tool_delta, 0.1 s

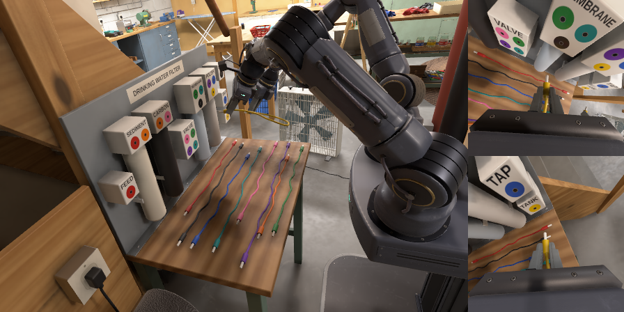R 18 456 1094, -51 86 7, 58 28 77, 12. L -59 366 913, -51 82 27, 6 -27 96, 12. Base. Camera 613, -6 52 85, 99 12 0

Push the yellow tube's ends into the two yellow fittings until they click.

R510501518513503487488 L499555496487498512488 B500500500
